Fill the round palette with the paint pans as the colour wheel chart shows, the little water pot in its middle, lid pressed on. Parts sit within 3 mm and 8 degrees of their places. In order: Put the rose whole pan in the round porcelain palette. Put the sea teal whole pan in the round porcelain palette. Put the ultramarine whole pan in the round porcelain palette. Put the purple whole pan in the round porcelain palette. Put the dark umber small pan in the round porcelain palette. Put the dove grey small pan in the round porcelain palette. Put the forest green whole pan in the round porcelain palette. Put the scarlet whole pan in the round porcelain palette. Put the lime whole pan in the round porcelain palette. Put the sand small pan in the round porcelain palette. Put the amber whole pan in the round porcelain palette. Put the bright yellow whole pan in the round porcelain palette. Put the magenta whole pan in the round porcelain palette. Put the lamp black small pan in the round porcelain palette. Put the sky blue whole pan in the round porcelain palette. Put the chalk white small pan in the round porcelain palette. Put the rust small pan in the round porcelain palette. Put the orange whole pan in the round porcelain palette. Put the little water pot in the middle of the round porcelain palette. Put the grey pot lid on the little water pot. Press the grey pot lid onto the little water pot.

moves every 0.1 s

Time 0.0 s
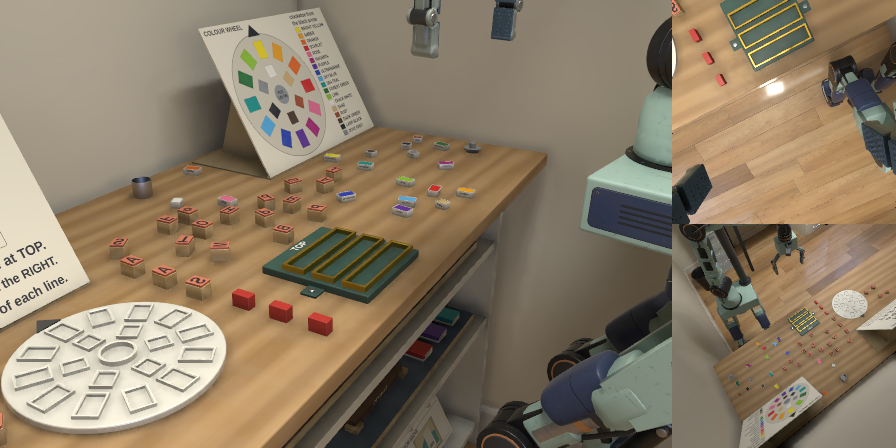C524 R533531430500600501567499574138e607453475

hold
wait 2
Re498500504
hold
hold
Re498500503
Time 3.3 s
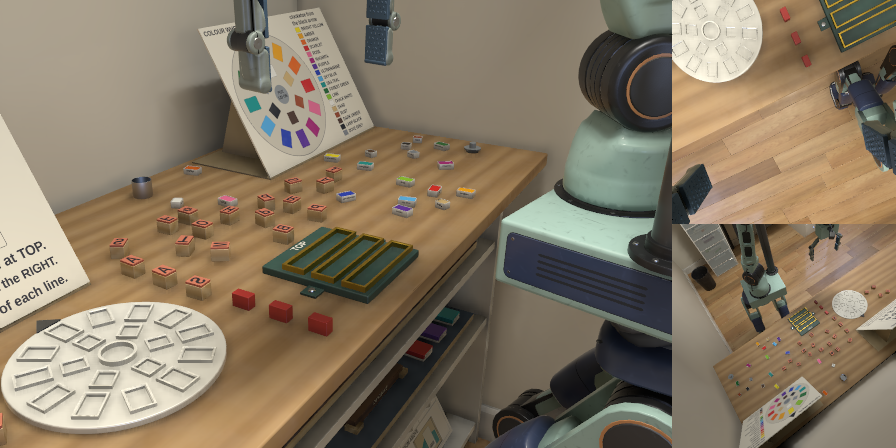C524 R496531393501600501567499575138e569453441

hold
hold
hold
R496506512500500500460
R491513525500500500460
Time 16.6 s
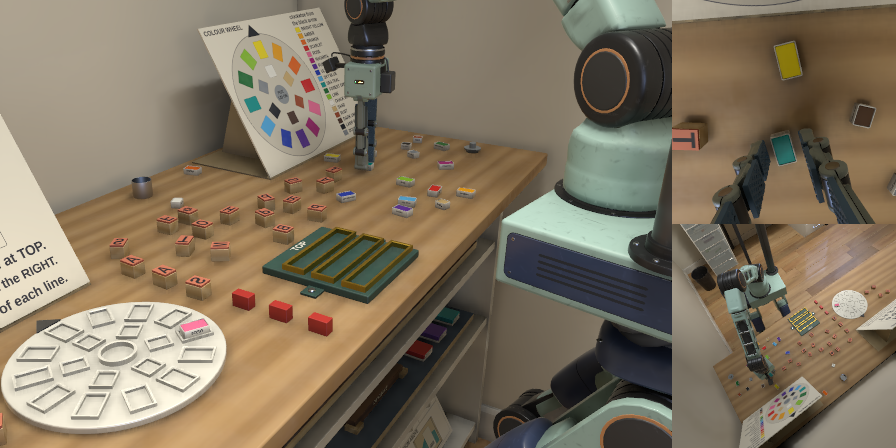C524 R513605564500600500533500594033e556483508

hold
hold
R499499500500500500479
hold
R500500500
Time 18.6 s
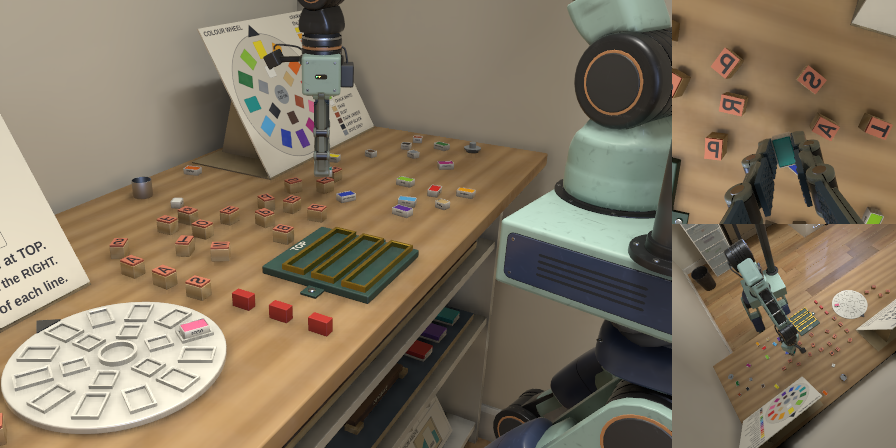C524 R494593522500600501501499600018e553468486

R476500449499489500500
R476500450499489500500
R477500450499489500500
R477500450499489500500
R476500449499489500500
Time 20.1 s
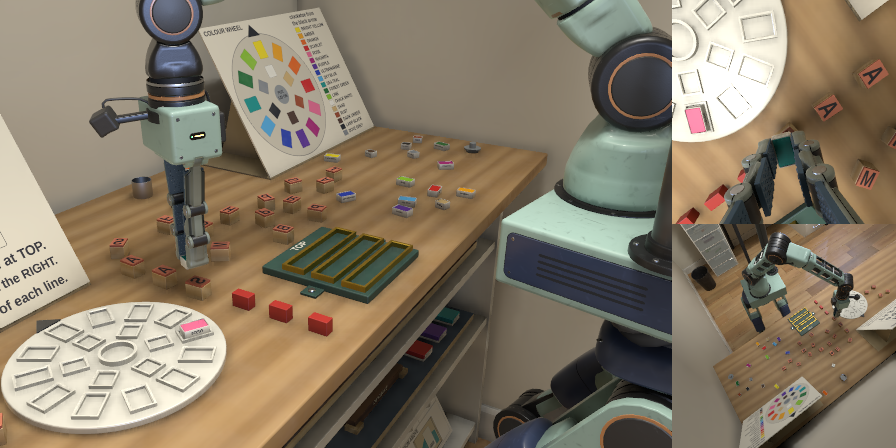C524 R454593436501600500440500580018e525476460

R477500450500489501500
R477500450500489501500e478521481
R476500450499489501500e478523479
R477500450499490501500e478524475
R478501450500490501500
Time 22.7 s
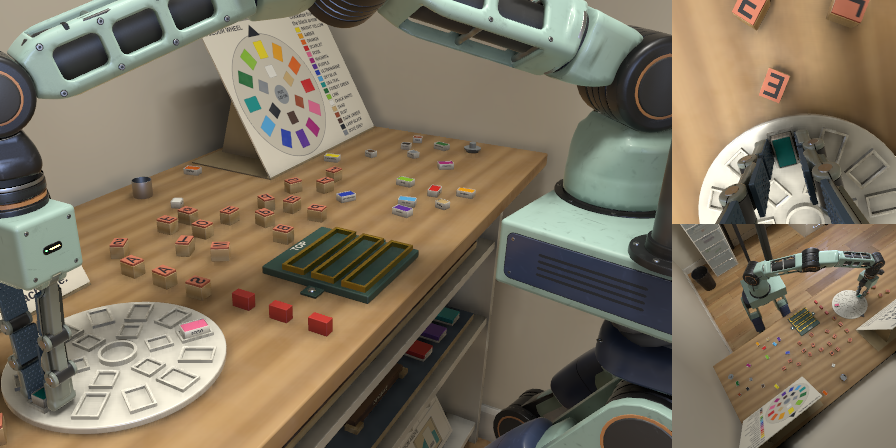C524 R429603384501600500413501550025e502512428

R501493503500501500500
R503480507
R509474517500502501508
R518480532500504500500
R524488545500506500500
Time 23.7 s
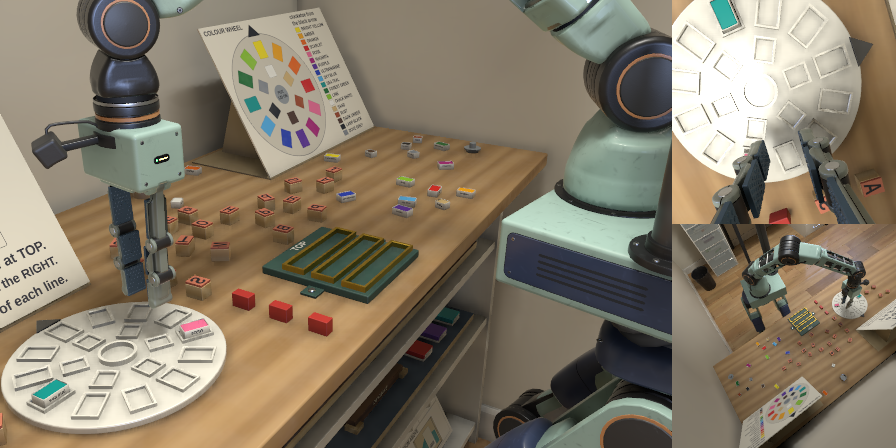C524 R448593419499600500421500562033e519482453

R526500549500506499500
R526500549500505499500
R526500549501505499500
R525500548501505499500
R525500548500506499500
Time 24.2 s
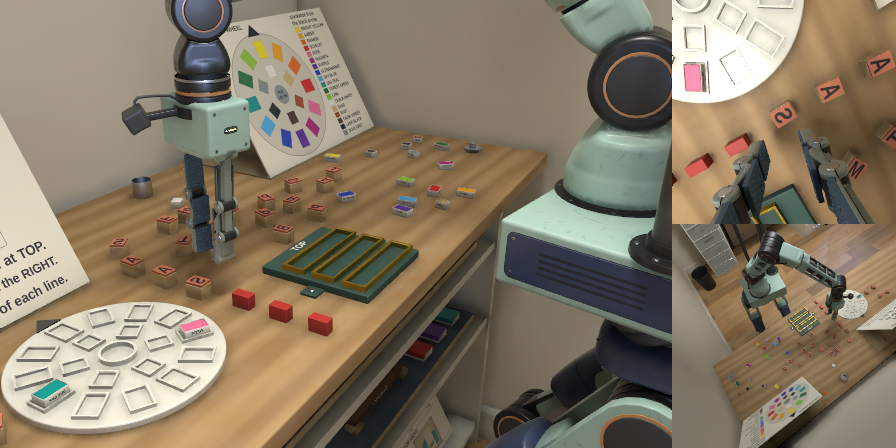C524 R462593446500600500428500570033e532472465

R525499548500506499500
R526499549501505499500
R525500548500505500500
R525500548500506500500
R525500549501506499500
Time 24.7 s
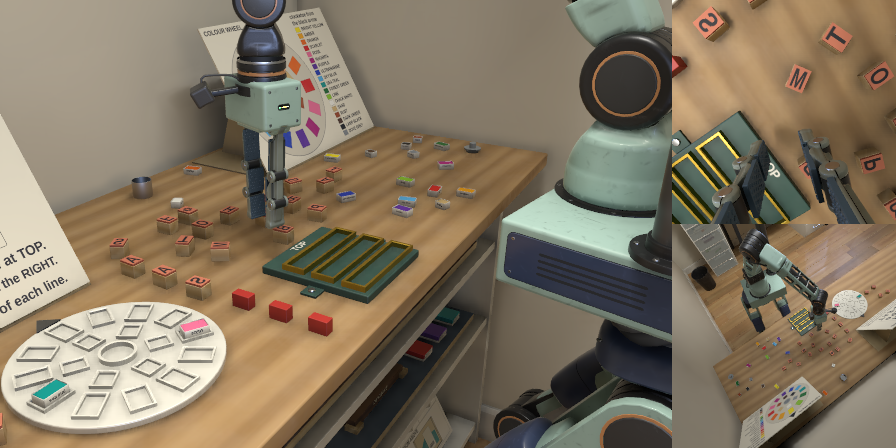C524 R476593472499600499436500577033e544467474

R526500549501505499500
R526500549500505500500
R526500549500505500500
R526500548501506499500
R526501548501506499500
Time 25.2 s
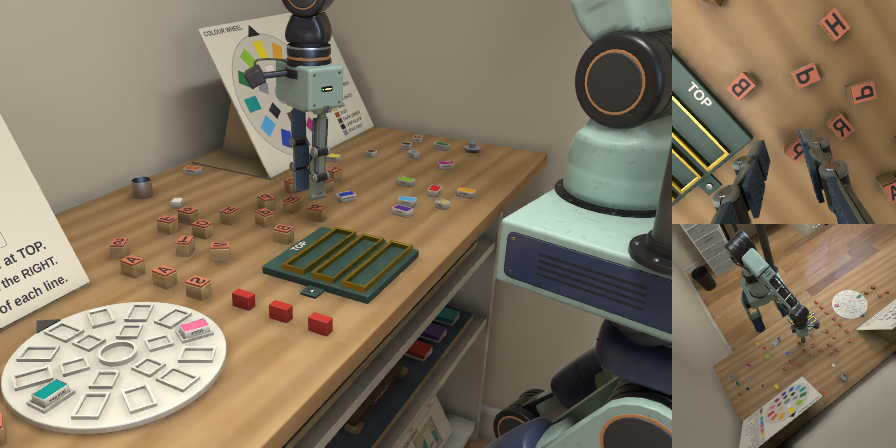C524 R489593496500600499443500582033e554465481

R525502548500505500500
R524508546500505500500
R523515544501505500500
R517522532501504500500
R509526516
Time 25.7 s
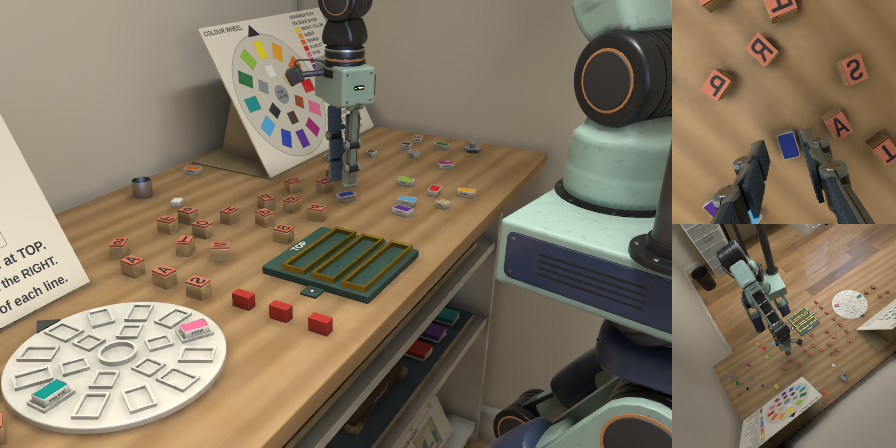C524 R503599522500600499452500588033e558469491

R501521503
R500510499
R500502499
hold
hold
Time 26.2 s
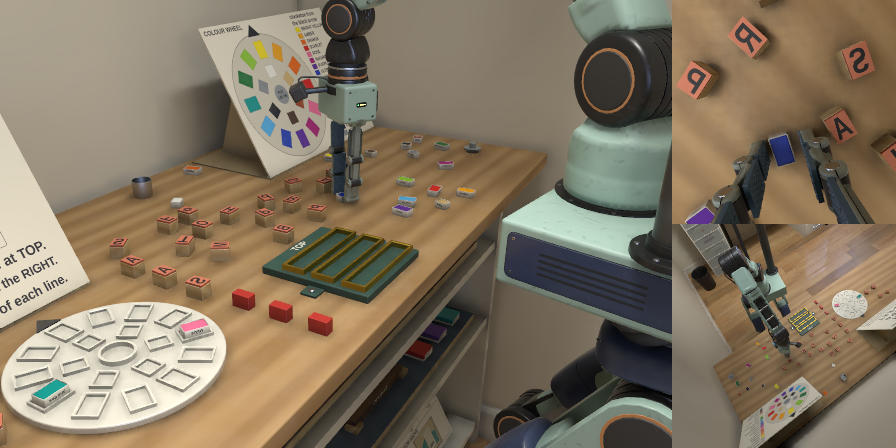C524 R503605523500600500453500588033e556471493

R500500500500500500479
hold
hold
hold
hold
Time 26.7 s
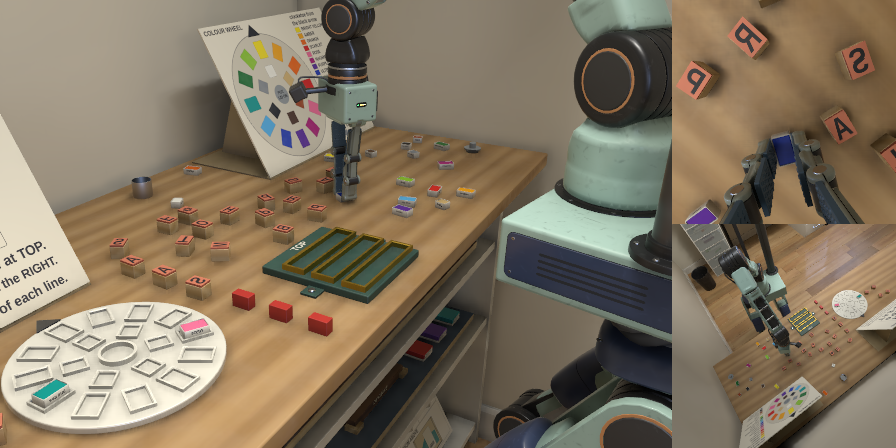C524 R503605523500600500453500588018e556471493

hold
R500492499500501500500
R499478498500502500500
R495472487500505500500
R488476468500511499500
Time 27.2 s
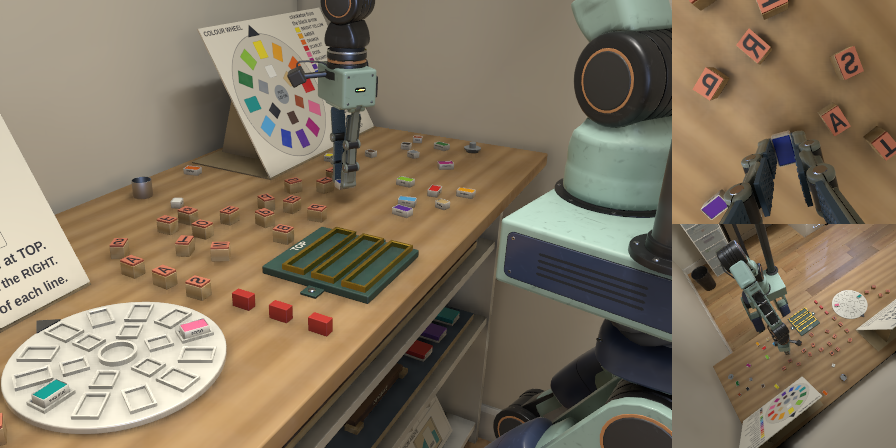C524 R503597521499600500456499590019e559467488

R482486454500515499500
R480493449499516500504
R481498448499516500500
R480499448499516500500
R480500448499516500500
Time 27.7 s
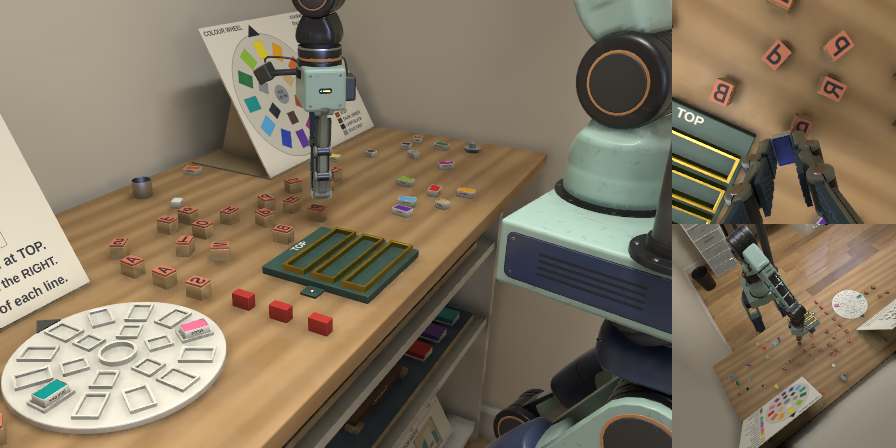C524 R492593494500600501485499599018e553463474

R481500448499517500500
R481500449499516501500
R481500448499516501500
R481500448499516500500
R481500449499516500500e486505484
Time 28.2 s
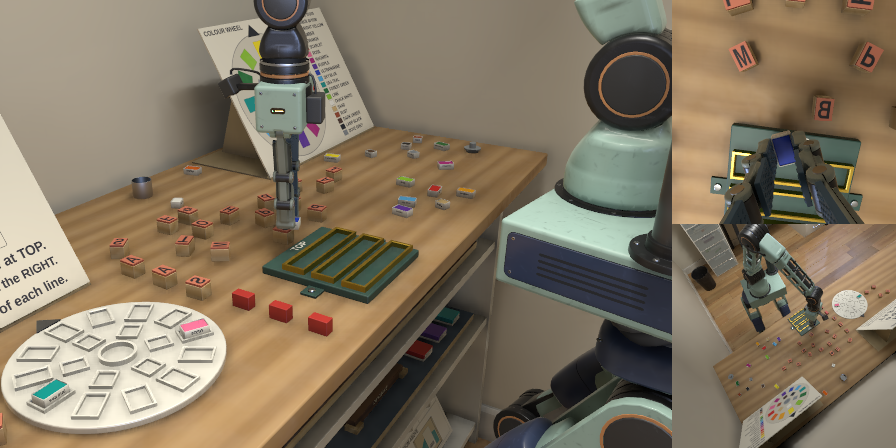C524 R483593468500600501513499599018e546463463

R480500448499516500500e485506484
R481500448500516500500
R481500449500516501500
R481500449499516501500
R480500448499516501500
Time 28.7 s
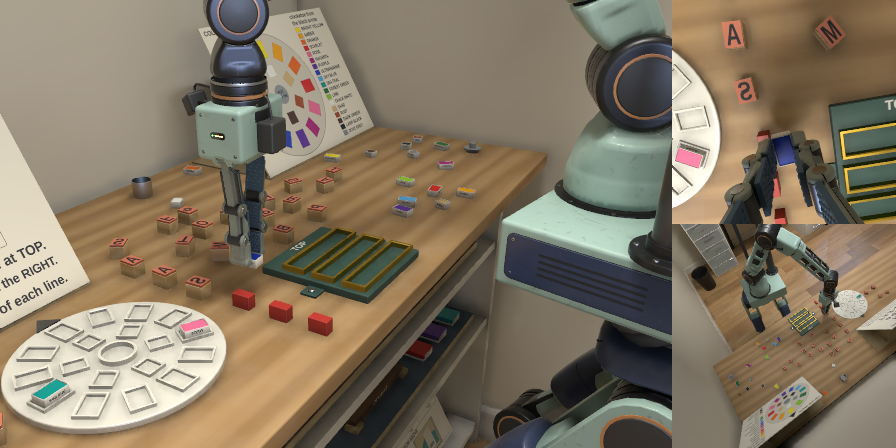C524 R471593437500600501545499589018e537467452

R481500449499516500500
R481500449499516500500
R481500448500516500500
R481501449500516501500
R481501448499516501500
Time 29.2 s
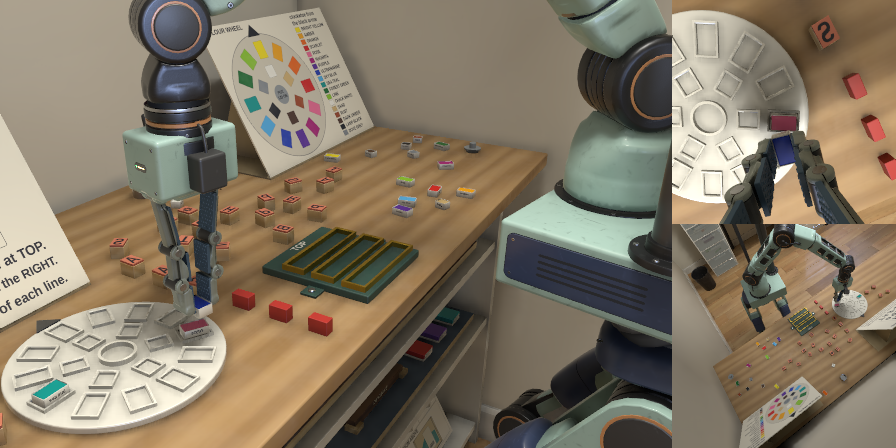C524 R460593408501600501570499571018e527474437

R481503450499516501500
R481506451500516501500
R485512459500513501500
R491518474499509501500
R495516489499505501500
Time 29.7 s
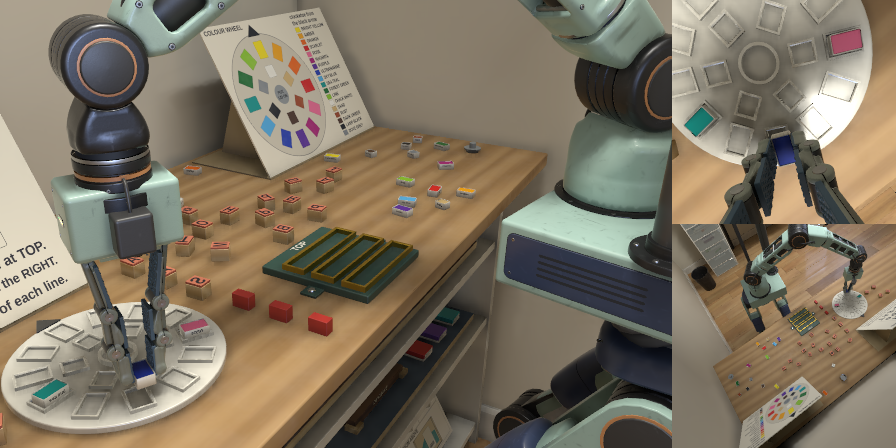C524 R452598386500600501586499551018e519486422

R498508496
hold
hold
hold
R500500502
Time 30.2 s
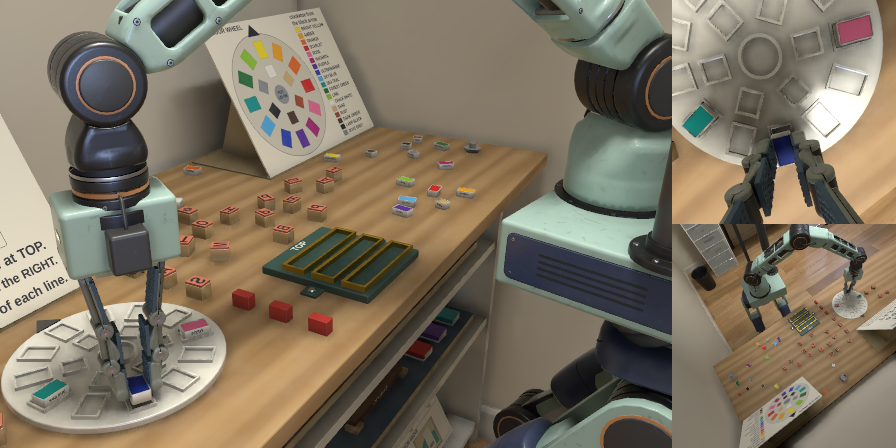C524 R451600384500600500587500550018e518487421

R499500503
R499501502
R500503501
R500505500
R500506500
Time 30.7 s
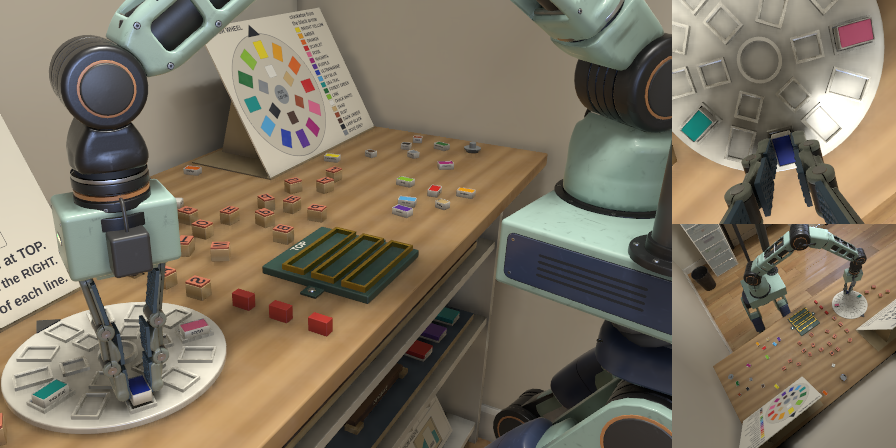C524 R451601385500600500587500550018e518487422

R500505500
hold
hold
R500501500500500500515
R500501500500500500507
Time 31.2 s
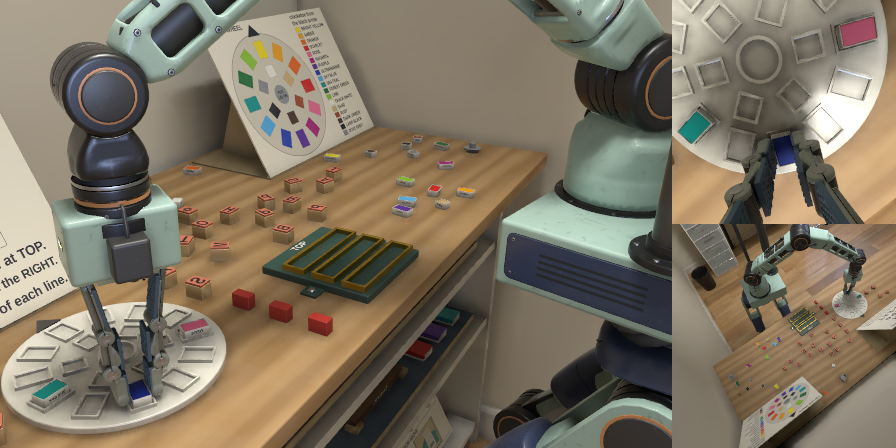C524 R451602385500600500587500550021e518488422

hold
hold
R501492502
R503480506
R510475517500498500508
